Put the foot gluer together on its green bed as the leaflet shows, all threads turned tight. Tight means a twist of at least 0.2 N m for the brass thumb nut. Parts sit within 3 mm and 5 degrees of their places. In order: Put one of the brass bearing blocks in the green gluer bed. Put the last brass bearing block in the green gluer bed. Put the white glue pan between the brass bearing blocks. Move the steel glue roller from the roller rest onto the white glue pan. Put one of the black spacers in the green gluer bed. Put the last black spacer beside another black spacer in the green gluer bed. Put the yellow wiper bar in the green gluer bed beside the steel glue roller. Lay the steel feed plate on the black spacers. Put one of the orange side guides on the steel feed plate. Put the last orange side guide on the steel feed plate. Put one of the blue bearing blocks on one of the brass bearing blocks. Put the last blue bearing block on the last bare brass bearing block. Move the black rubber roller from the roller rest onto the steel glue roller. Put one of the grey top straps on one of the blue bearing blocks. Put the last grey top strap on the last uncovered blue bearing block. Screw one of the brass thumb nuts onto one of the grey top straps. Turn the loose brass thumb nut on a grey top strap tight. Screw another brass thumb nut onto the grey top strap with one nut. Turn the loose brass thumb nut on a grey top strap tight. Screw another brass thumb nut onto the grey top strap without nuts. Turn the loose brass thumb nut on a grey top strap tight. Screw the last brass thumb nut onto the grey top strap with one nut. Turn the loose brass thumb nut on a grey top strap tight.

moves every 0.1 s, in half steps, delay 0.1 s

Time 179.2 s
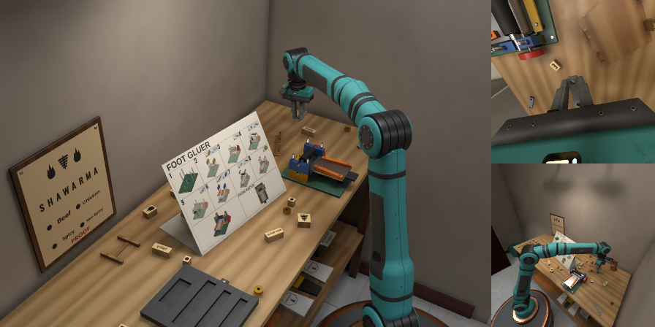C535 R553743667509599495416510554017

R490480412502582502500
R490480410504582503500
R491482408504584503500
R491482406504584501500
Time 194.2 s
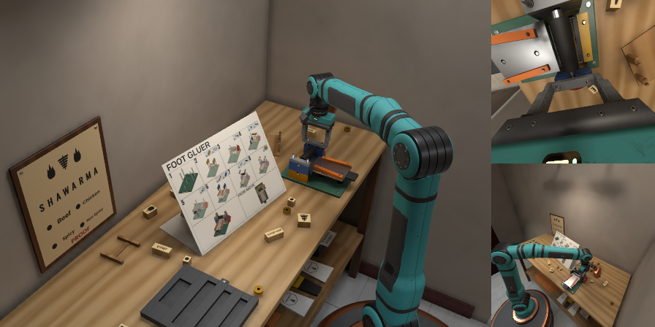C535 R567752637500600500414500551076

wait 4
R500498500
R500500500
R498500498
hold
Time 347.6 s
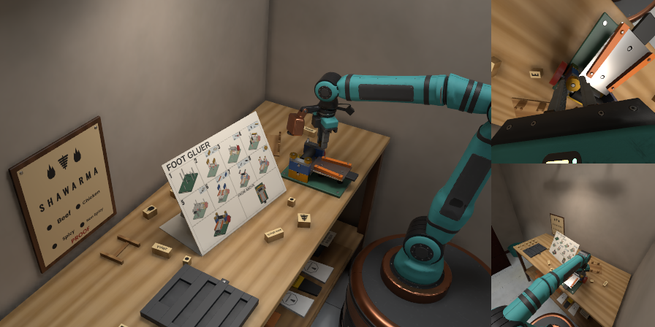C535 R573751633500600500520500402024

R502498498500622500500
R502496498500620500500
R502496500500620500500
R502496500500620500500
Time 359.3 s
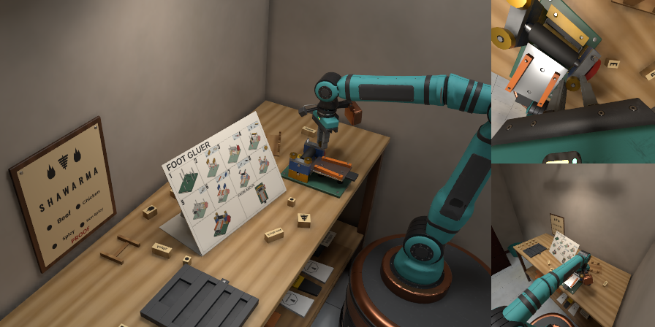C535 R573751633500600500470500595026

R502498498500534500500
R502498498500534500500
R502498498500534500500
R502498498498534500500
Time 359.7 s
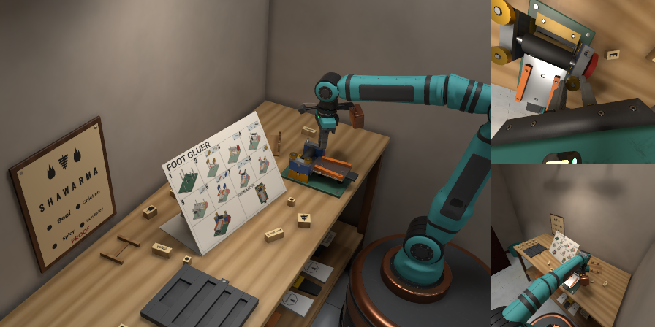C535 R573751633500600501491499600025

R502498498500534500500
R500498498500524500500
hold
hold
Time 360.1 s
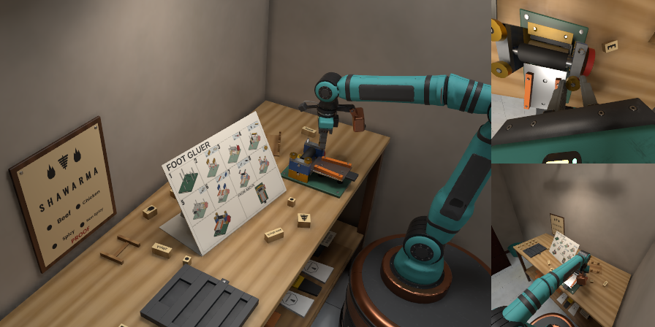C535 R573751633500600501510499600026

hold
R502498498500502500510
hold
hold
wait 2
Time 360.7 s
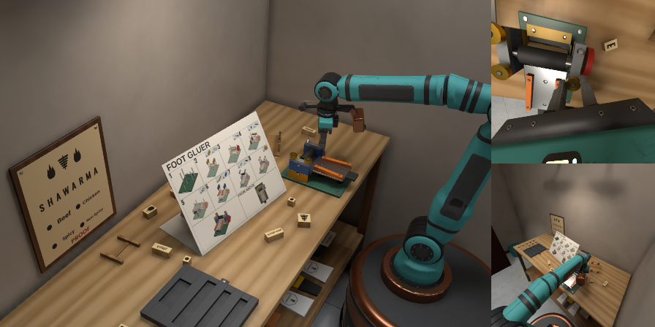C535 R573751633500600501511499599026

hold
hold
hold
R500498500500492500500
R500498500500456500500
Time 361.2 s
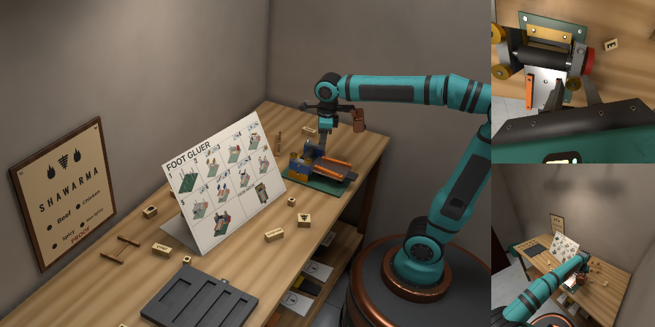C535 R573751633500600500512499599036

R502498500500416500500
R502498498500388500500
R502498498500378500500
R502498498500376500500
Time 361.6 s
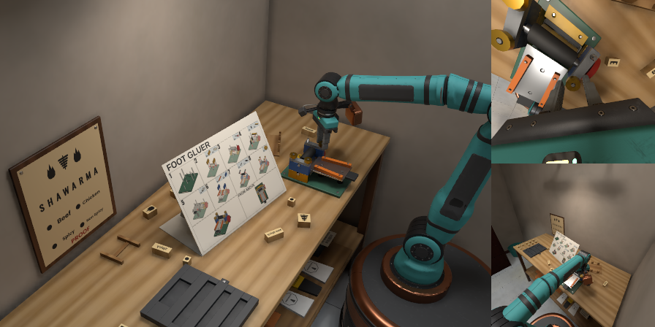C535 R573751633500600500461500592036

R502498500500374500500
R502498500500374500500
R500498498500376500500
R500498498500376500500
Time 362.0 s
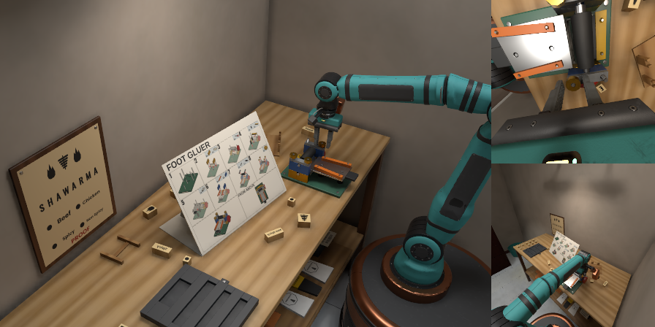C535 R573751633501600500407500537036

R502498498500382502500
R502498500500418502500
hold
hold
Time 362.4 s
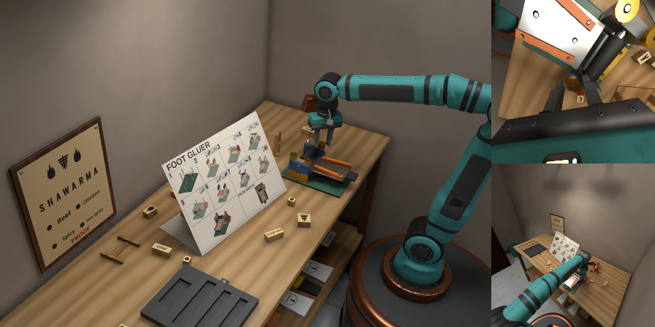C535 R573751633500600500404500473036

hold
hold
R502498498500500500479
hold
hold
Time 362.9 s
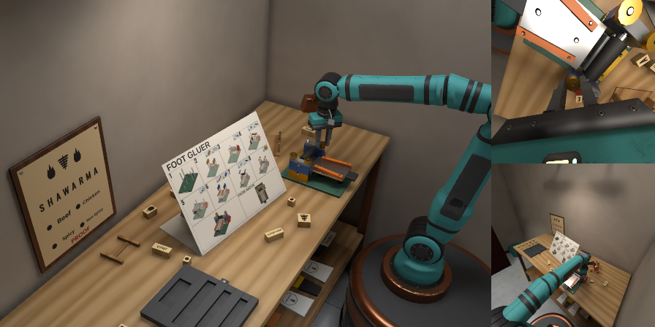C535 R573751633500600500404500473026

hold
R502498498500506500500
R502498498500518500500
R502498498500528500500
R502498500500534500500
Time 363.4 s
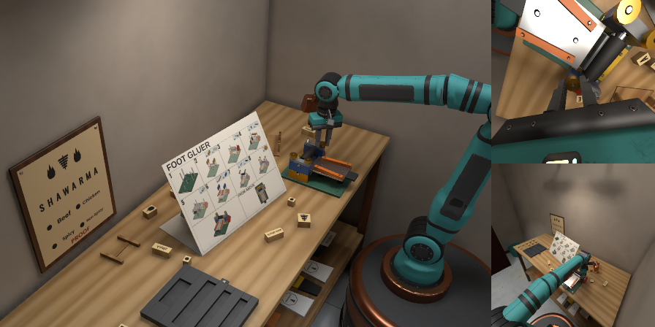C535 R573751633500600500403500477026

R502498500500534500500
R502498500500534500500
R502498498500536500500
R502498498500538500500
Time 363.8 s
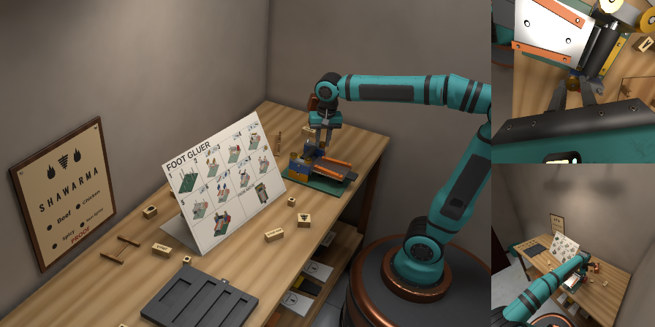C535 R573751633500600500400500497025

R502498500500494500500
R502498500
hold
hold
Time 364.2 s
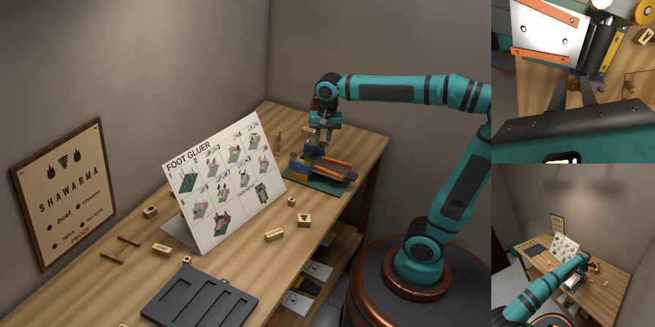C535 R573751633500600500400500501025

hold
R502498498500500500511
hold
hold
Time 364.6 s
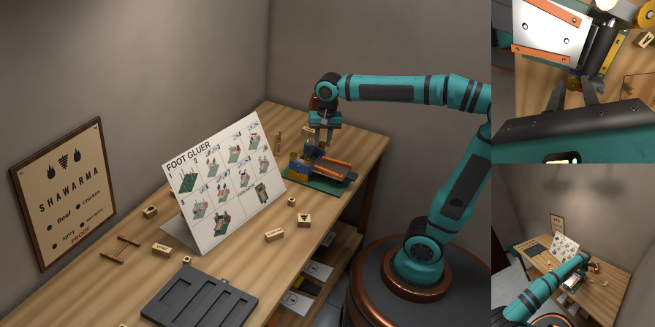C535 R573751633500600500400500500036

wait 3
R502486500
R500472500
R494456503
R481448507500504502500
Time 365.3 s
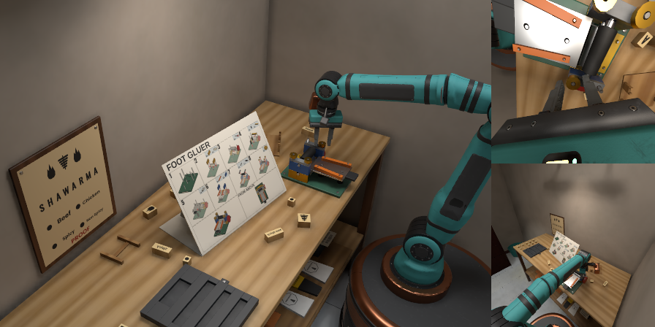C535 R573749633500600500400500500036

R451452521500508502500
R418466535499512504506
R386486549501518506500
R367500556501522508500
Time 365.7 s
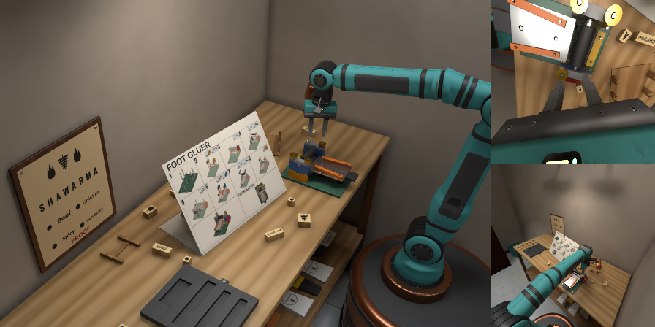C535 R565741637499600500400499504040

R359510557501528508500
R355518557503530510500
R355522555503532510500
R354524550505532511500
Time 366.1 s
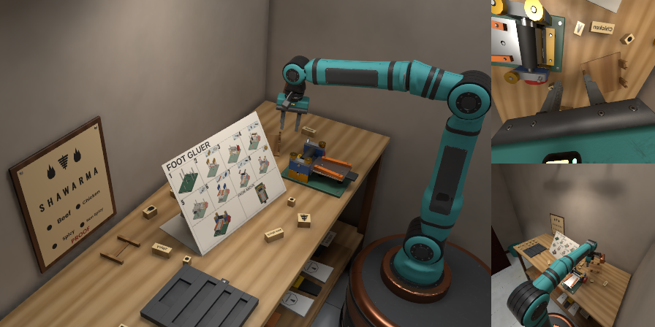C535 R540742647494600501402494520042

R351526544505532511500
R350528536505532511500
R349530525505530511500
R350534518505528511500
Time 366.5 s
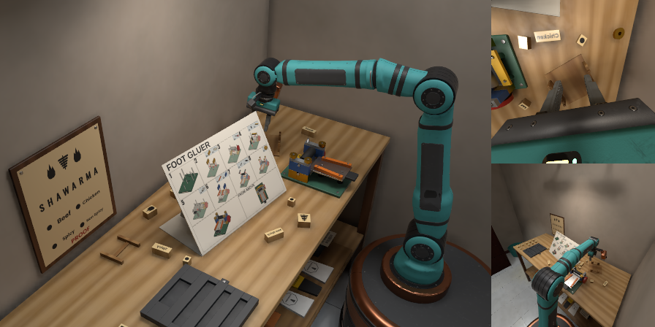C535 R509748656489599506410487541042

R360540507505526509500
R375544499503522508500
R404546491503516506500
R433544491501510504500
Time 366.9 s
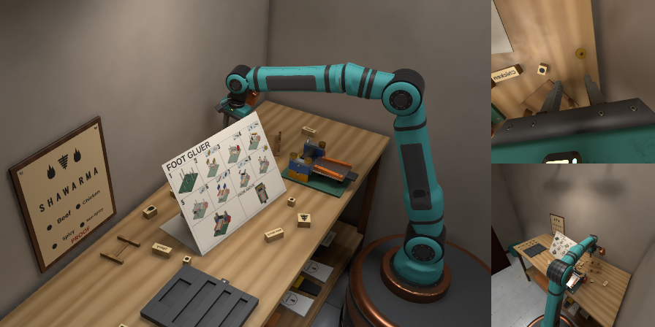C535 R487755657486598510417483553042

R463538493501506504500
R480530497
R496516499502502502500
R500504500
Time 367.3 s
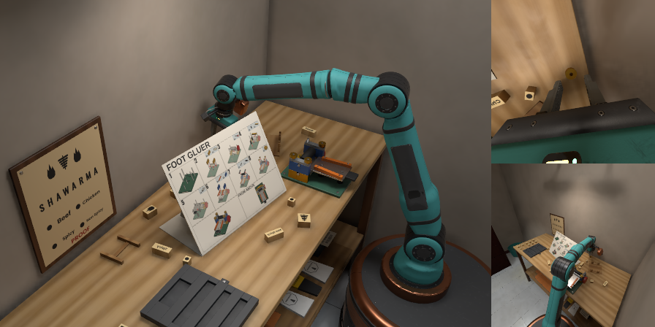C535 R477763656484598511420480557042

hold
hold
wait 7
R501508504
R501522506
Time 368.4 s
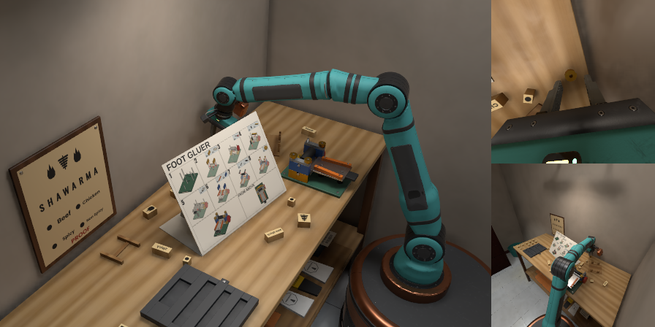C535 R477764656484598512420480557042

R501536506498500500500
R502542502
R502538500
R502528500
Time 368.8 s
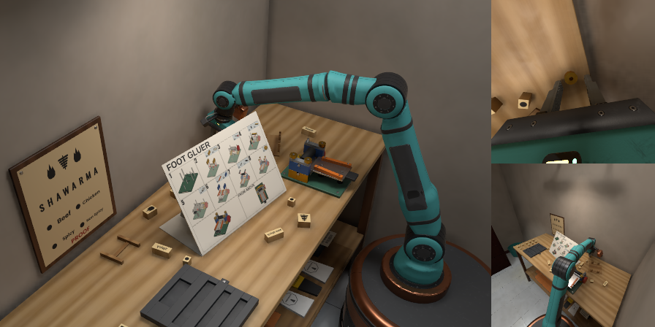C535 R477770657484598511420480557042

hold
R502504500
hold
R502498500500500500473
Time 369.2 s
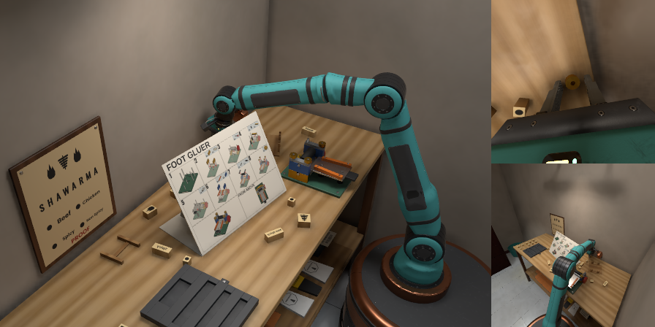C535 R477773657484598511420480557042

hold
hold
hold
hold
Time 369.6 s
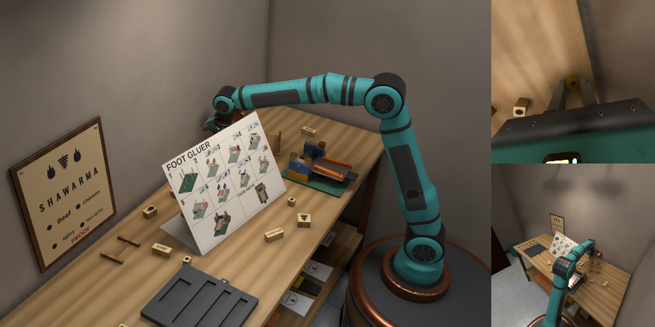C535 R477773657484598511420480557025

hold
R502486500
R502472502
R502450500
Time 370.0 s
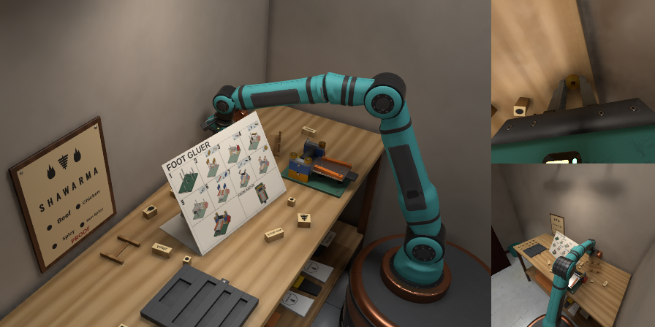C535 R477772657484598511420481557025

R506434501500498500500
R523424505498490500500
R547424513498478498500
R582426520497464495500
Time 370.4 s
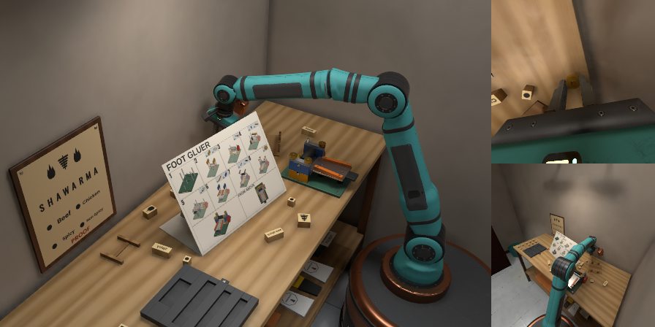C535 R479761657484598510418481555025

R610430521497452494500
R630438520497442494500
R639446513497434492500
R645454502499428490500
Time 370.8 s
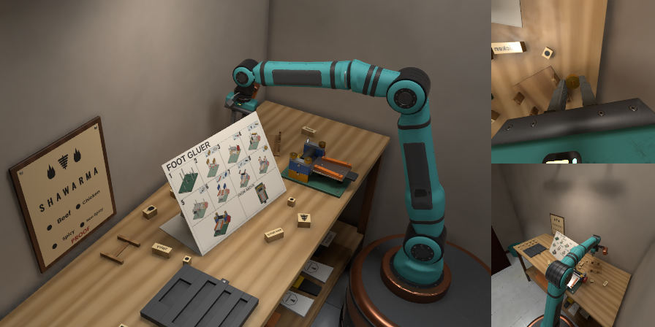C535 R501748661486599502403486522025

R646458492500426488500
R646462480502424488500
R644464470502424488500
R642468455503426490500
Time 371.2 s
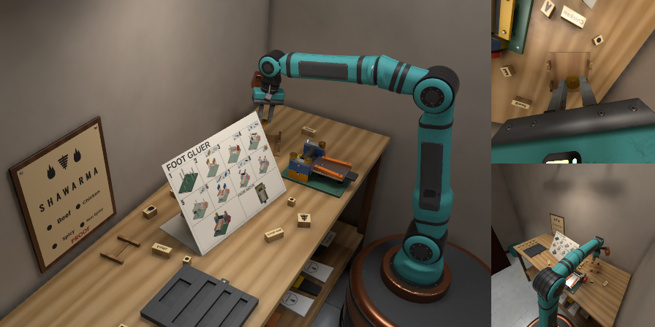C535 R524742660492600498402491481025

R637472446503432490500
R625480441505440493500
R609492440505452493500
R586504447503464494500
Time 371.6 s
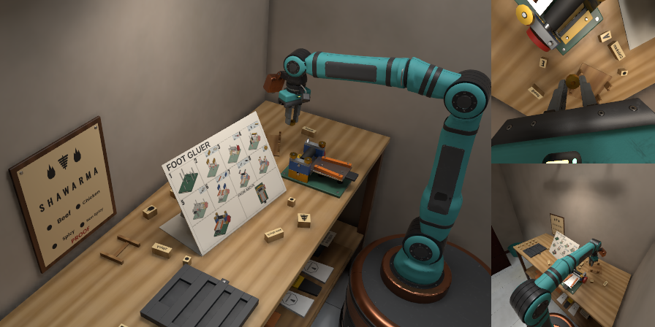C535 R548738650497600499418497443025

R562516460503476496500
R536522475500484498500
R518522486500490498500
R509514493
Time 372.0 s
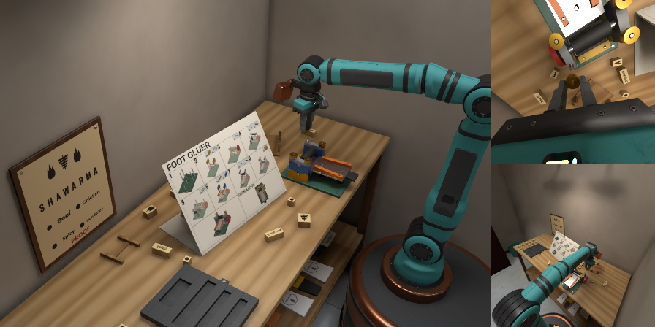C535 R558741644500600500428500431025

hold
hold
hold
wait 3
R500498498
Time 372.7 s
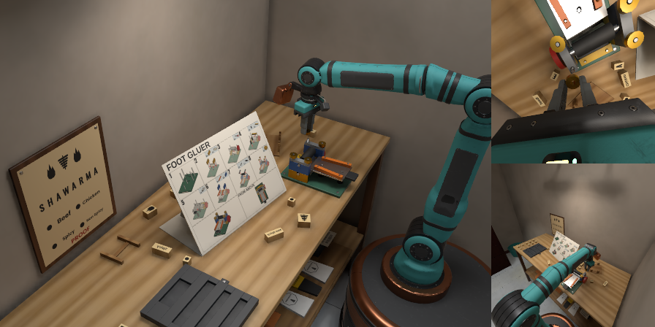C535 R559743643500600500429500430025

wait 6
R502498498
R505500495
R507502493
R507502491
R507504491
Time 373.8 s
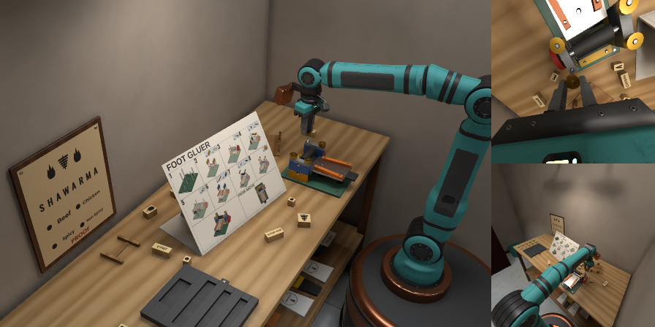C535 R559743643500600500428500430025

R507504491
R507506493
R505508497
R502510498
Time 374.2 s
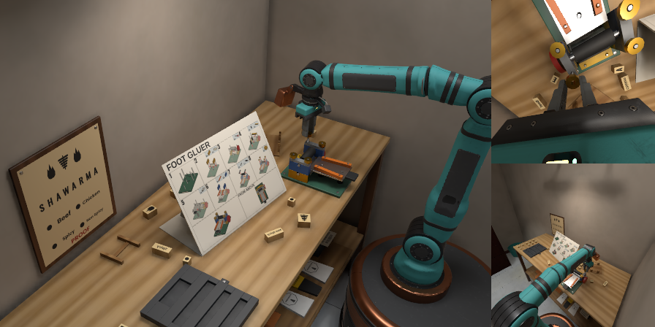C535 R560744641500600500428500430025

R502510498
R502510498
R502512498
R502498498
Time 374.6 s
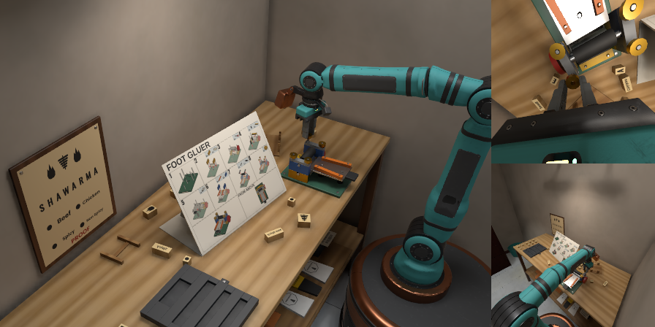C535 R561746641500600500429500430025

hold
hold
hold
hold
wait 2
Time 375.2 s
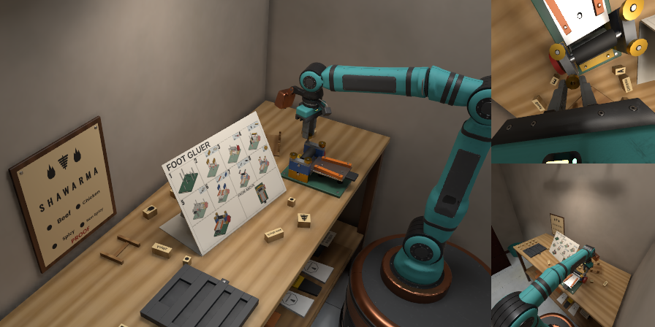C535 R561746641500600500429500430024

R502498500
R502500502
R500500502
R498500500
hold
R501500496
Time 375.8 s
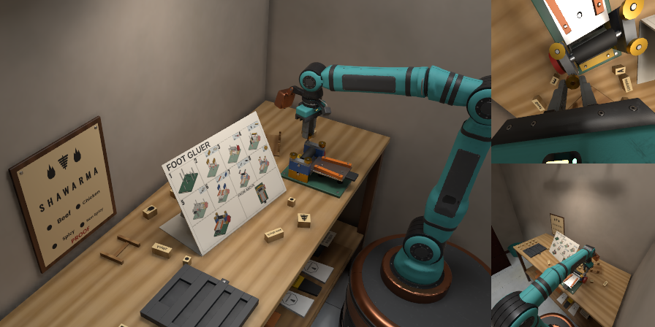C535 R560746641500600500429500430024

hold
R503502496
R505502497
R504500499
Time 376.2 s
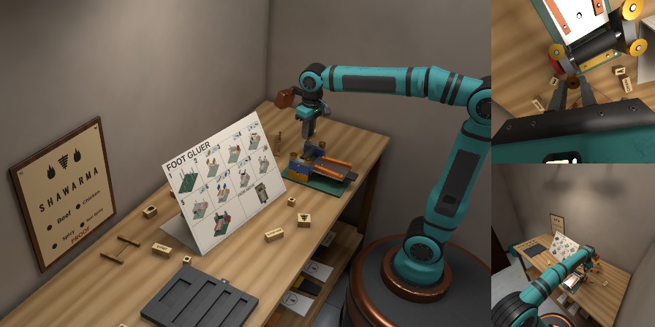C535 R561746641500600500429500430024

R504498501
R504496503
R502496502
hold
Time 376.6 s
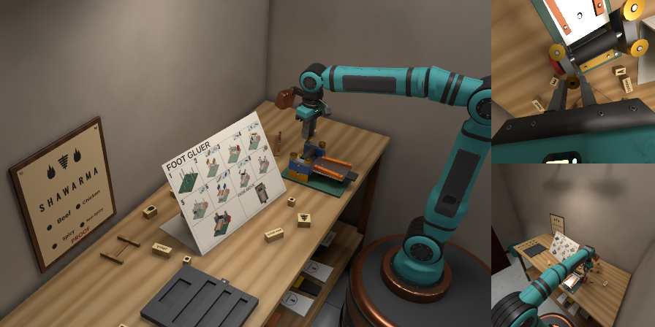C535 R561747641500600499429500430024

R500498502
R500500500
R500504500
R502508500
R502510500
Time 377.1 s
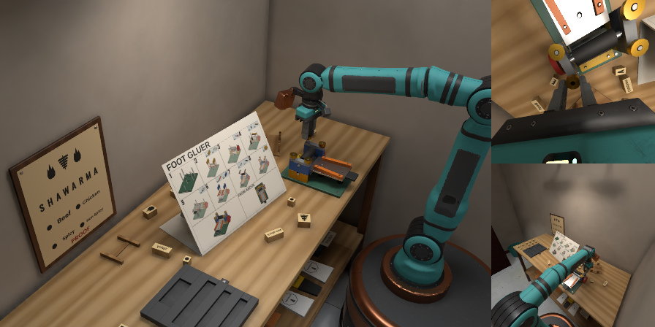C535 R561747641500600499429500430024

R502510500
hold
R502502500
hold
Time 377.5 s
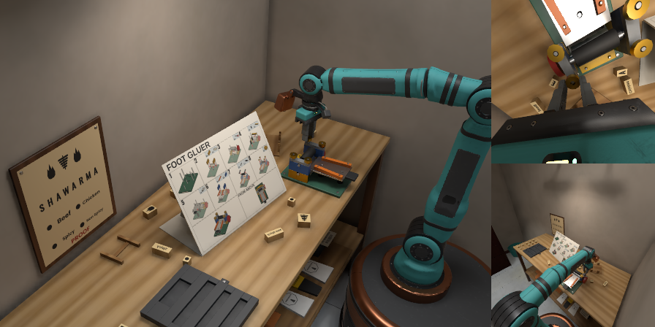C535 R561749641500600499429500430024

hold
R502500500500546500500
R502500500500592500500
R502500500500624500500
R500500500500630498500
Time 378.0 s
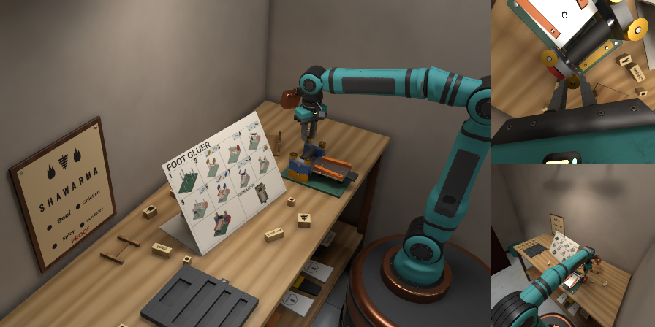C535 R561749641500600499405500468024

R500500500500632498500
R500500500500632498500
R498500500502632500500
R498500500502632500500
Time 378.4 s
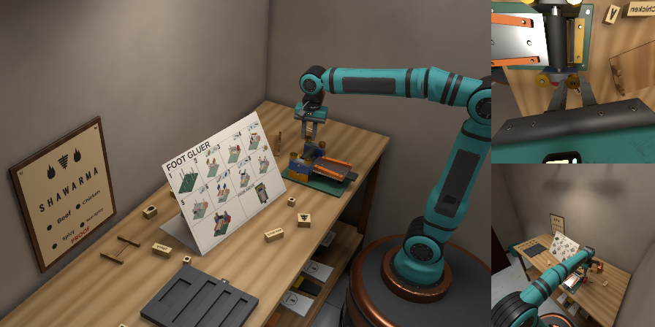C535 R561749641500600499408501539024

R498500500502632500500
R498500502500632500500
R496500501500632500500
R496500501500626500500
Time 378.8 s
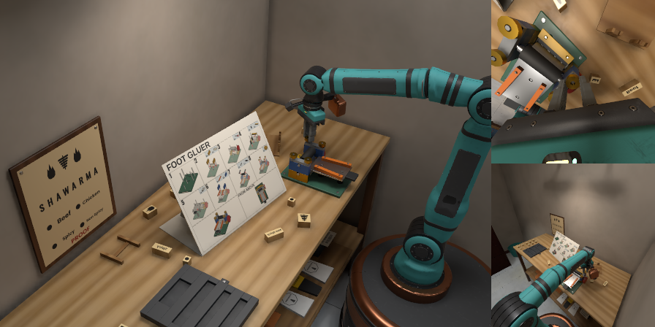C535 R561749641501600499466501594024

R496500501500586500500
R495500503502542502512
R495500503502512502500
hold
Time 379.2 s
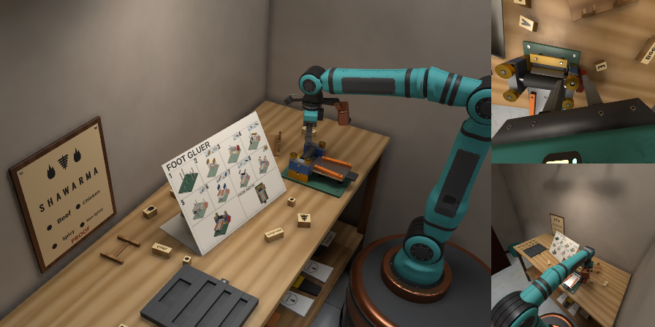C535 R561749641501600500514500599036

hold
R502496498500492502500
R502498498500454500500
R502498498500410500500
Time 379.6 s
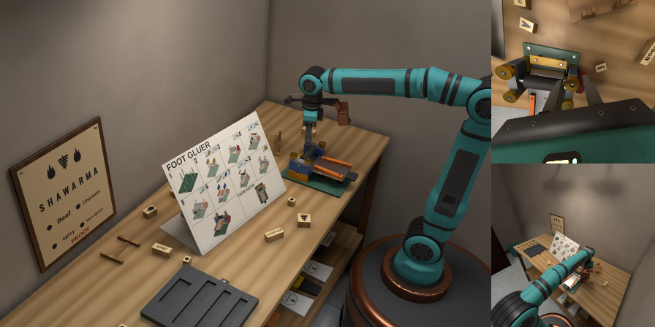C535 R561749641500600500511500599036

R502498498500380500500
R502498500500370502500
R502498500500368502500
R502498500500368500500
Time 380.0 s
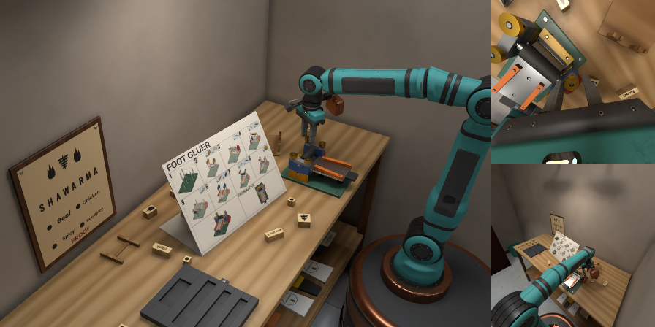C535 R561749641500600499442501581036

R500496498500368500500
R500498498500368502500
R502498498500368502500
R502498498500368502500
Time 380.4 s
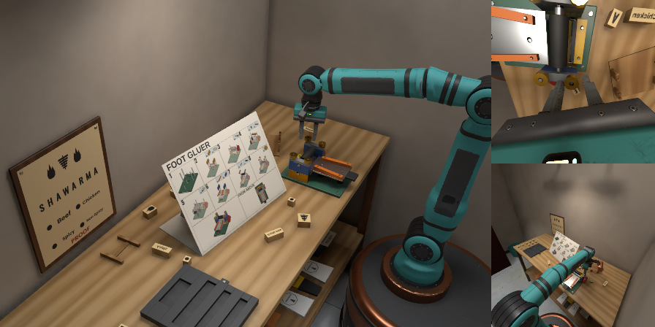C535 R560749641501600499401501512036

R502498500502368502500
R502498500500368502500
R502498500500368502500
R502498498500368500500
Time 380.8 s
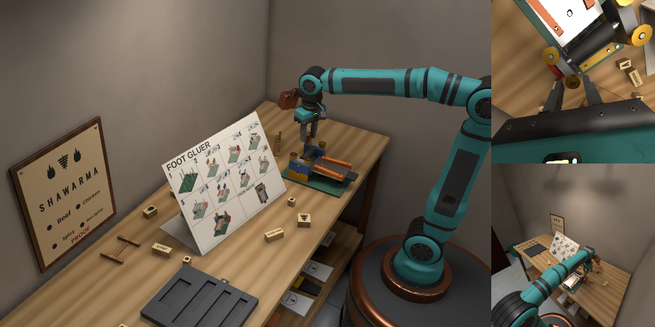C535 R561749641500600500425500434036

R502498498500368502500
R502498498500368502500
R502496500500368502500
R502498500500368500500
